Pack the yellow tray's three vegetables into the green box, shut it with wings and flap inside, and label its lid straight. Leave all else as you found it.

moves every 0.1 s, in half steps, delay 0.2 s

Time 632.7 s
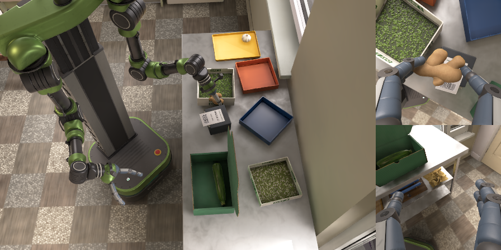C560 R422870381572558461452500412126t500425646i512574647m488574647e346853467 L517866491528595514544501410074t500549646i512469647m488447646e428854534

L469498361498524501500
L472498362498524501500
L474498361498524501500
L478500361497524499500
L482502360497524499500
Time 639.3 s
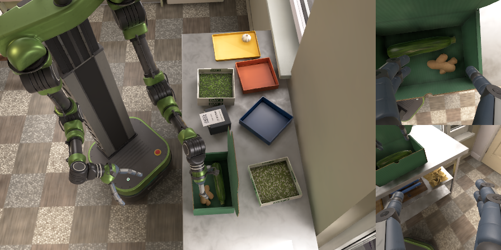C560 R422870380572557461452500412126t500425646i512574647m488574647e346853468 L508873393531595495485500401102t500560645i512441647m488441646e453837487

L514472642501482497500
L514484646501482497500
L515490648501482497500
L514490646500482500500
L514492646500482500500
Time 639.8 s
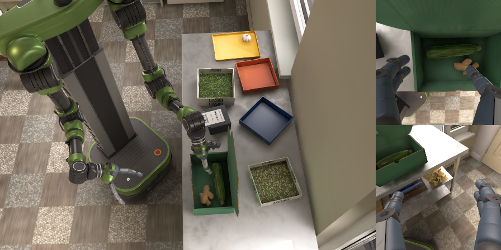C560 R421870381572557461452500412126t500425646i512574647m488574647e346853468 L511868422533594499498499400102t500560645i512441647m488441646e448847504

L516492645502482499500
L518492646501482497500
L522494645501482497500
L528494644501482497500
L534496642502482499500
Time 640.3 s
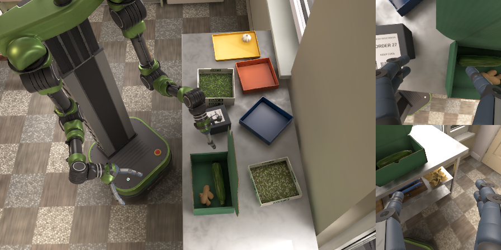C560 R422870381572557461452500412126t500425646i512574647m488574647e346853468 L515866449533594502509499400102t500560645i512441647m488441646e440852521

L538498640504482498500
L540498640504482498500
L541500639504482498500
L541500639501482497500
L542498641501482497500
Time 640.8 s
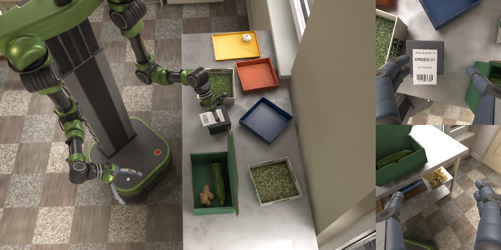C560 R422870381572557461452500412126t500425646i512574647m488574647e346853467 L523866478533594507522500402102t500560645i512441647m488441646e434854530

L540498641501482497500
L541498639504482498500
L541498639504482498500
L541500639504482498500
L542498641501482497500
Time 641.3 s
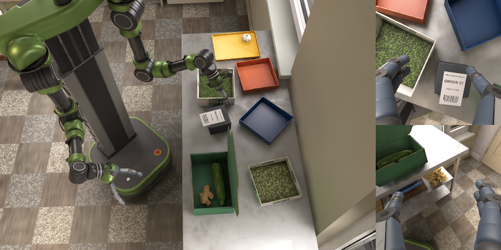C560 R422870381572557461452500412126t500425646i512574647m488574647e346853467 L532866507533594512534500406102t500560645i512441647m488441646e432854533

L542498641501482497500
L540498641501482497500
L541500639504482498500
L541498639504482498500
L541498639504482498500
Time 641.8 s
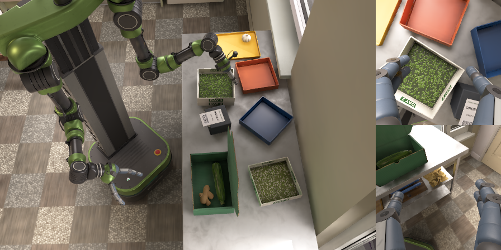C560 R422870381572557461452500412126t500425646i512574647m488574647e346853467 L541866537533593516546500411102t500560645i512441647m488441646e438854536

L540498640501482497500
L540498640501482497500
L540498640501482497500
L541498639502482499500
L541498639504482498500
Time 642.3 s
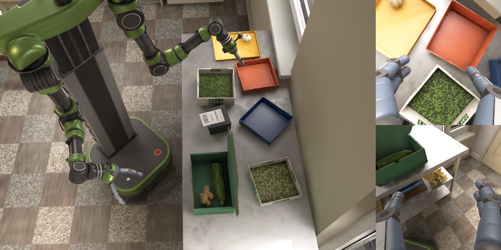C560 R422870381572558461452500412126t500425646i512574647m488574647e346853467 L550866569531593521557500418102t500560645i512441647m488441646e449851542

L541502639504482498500
L538512636503482497500
L536526632501482497500
L535544624501482497500
L533558619504484498500
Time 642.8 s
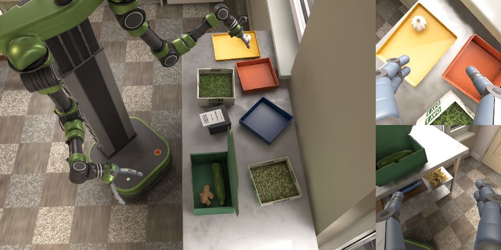C560 R422870381572558461452500412126t500425646i512574647m488574647e346853467 L559868595529592526567500425102t500560645i512441647m488441646e460846553

L532566612504484498500
L528566603504484498500
L522554582
L514540559501490497500
L507522532
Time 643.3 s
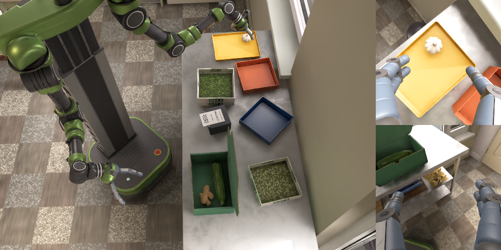C560 R422870381572558461452500412126t500425646i512574647m488574647e346853467 L566881618526592530575501433102t500560645i512441647m488441646e468840563

hold
hold
hold
L498500501t500499500i500501500m500501500
L499508503t500491500i500509500m500510500
L503518507t500488500i500512500m500513500
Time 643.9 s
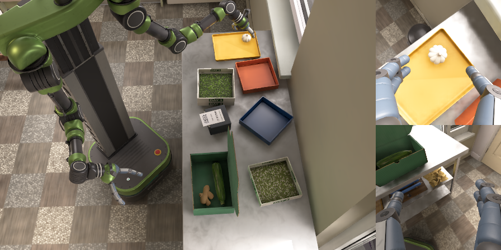C560 R422870381572558461452500412126t500425646i512574647m488574647e346853467 L567884622526591531576500435102t500560645i512441647m488441646e469839565

L507534512t500488500i500512500m500512500
L510548518t500496500i500503500m500503500
L513556521t500498500i500503500m500503500
L514560522t500496500i500503500m500504500
L515556520502500499500t500490500i500508500m500508500
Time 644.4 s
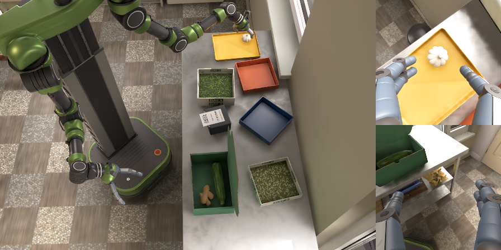C560 R422870381572558461452500412126t500425646i512574647m488574647e346853467 L568891624526592531576500435078t500548645i512453647m488453646e471837567

L511550517t500497500i500502500m500502500
L508538514t500502500i500499500m500498500
L504526509
hold
hold
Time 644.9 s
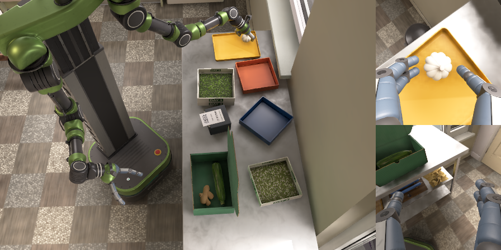C560 R422870381572558461452500412126t500425646i512574647m488574647e346853467 L571902628526591532576501435071t500545646i512456647m488456646e476832571

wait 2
Lt500496500i500504500m500505500
L498498501t500495500i500505500
Lt500495500i500505500m500505500
Lt500495500i500505500m500505500
Lt500495500i500505500m500505500
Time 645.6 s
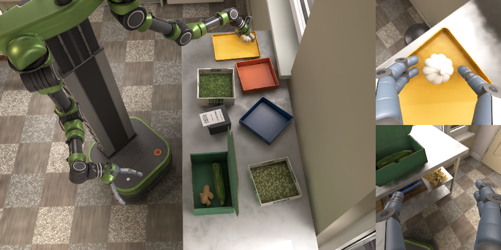C560 R422870381572558461452500412126t500425646i512574647m488574647e346853467 L572903628526591532576501435067t500543646i512458647m488458646e477831572

Lt500495500i500505500m500505500
Lt500495500i500505500m500505500
Lt500495500i500505500m500505500
Lt500495500i500505500m500505500
Lt500498500i500505500m500505500
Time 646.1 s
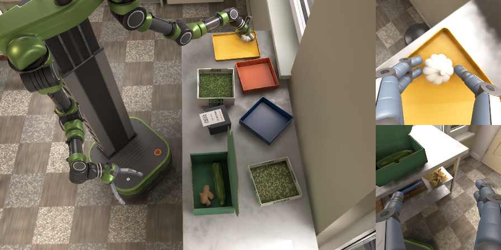C560 R422870381572558461452500412126t500425646i512574647m488574647e346853467 L572903628526591532576501435053t500536646i512465647m488465646e477831572

Lt500501500i500505500m500499500
Lt500497500i500501500m500502500
Lt500491498i500503499m500504499
Lt500486497i500506498m500508498
L497496499i500508498m500509498
L497490499i500509499m500510499
L497482499
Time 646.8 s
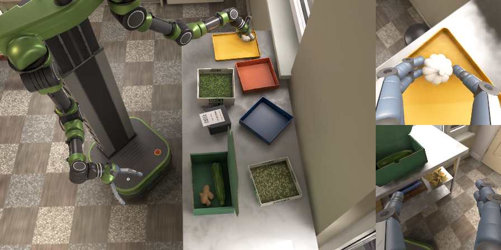C560 R422870381572558461452500412126t500425646i512574647m488574647e346853467 L572903628526591532576501435048t500533645i512468646m488466646e477831572

L497464499i500509498
L497446499i500509498m500510498
L498426501
L497414499
L498418501
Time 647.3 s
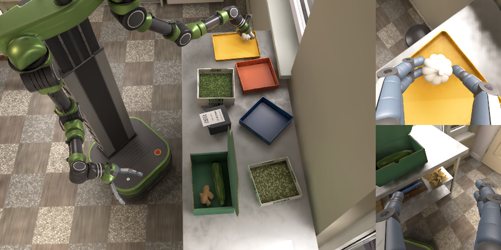C560 R422870381572558461452500412126t500425646i512574647m488574647e346853467 L572895628526591532576501435048t500533645i512468647m488467647e475833570

L497432499
L498456501
hold
L498490501
hold
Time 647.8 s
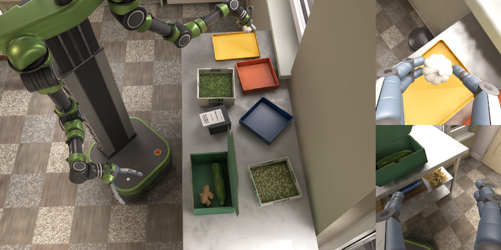C560 R422870381572558461452500412126t500425646i512574647m488574647e346853467 L572884628526591532576501435048t500533645i512468647m488467647e475833570

hold
hold
L492490486500502500500
L488478471500506500500
L478460444500510500500
L471446421500512500500
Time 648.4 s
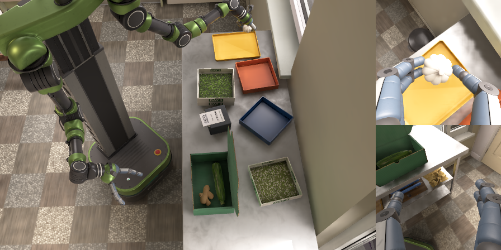C560 R422870381572558461452500412126t500425646i512574647m488574647e346853467 L572882627526591531576501435048t500533645i512468647m488467647e474834569

L463434403500514500500
L459430393500516500500
L458436385498518501500
L456450382498518501500
L454468376498518501500
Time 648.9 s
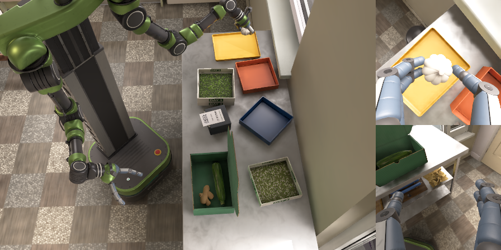C560 R422870381572558461452500412126t500425646i512574647m488574647e346853467 L565870607530591529568501427048t500533645i512468647m488467647e466842559

L454482372500518500500
L453490368500518500500
L452494366500518500500
L450498367498518501500
L450498367498518501500
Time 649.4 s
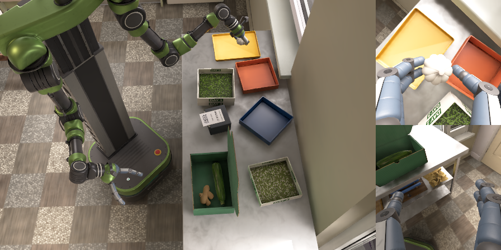C560 R422870381572558461452500412126t500425646i512574647m488574647e346853467 L557866583533591525559501419048t500533645i512468647m488467647e455849548

L451498369498518501500
L453498368498518501500
L453498368497518499500
L453498368497518499500
L453498368500518500500
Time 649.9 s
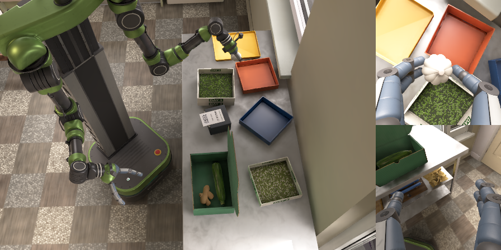C560 R422870381572558461452500412126t500425646i512574647m488574647e346853467 L548866555535591520548501413048t500533645i512468647m488467647e443853538

L453498368500518500500
L453498368500518500500
L454498370498518501500
L454498370498518501500
L454500370498518501500
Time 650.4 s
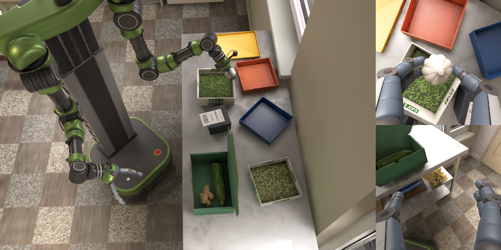C560 R422870381572558461452500412126t500425646i512574647m488574647e346853467 L538865527538591516537501407048t500533645i512468647m488467647e433854534

L453498368497518499500
L453498368497518499500
L453498368497518499500
L453498368498518501500
L453498368498518501500
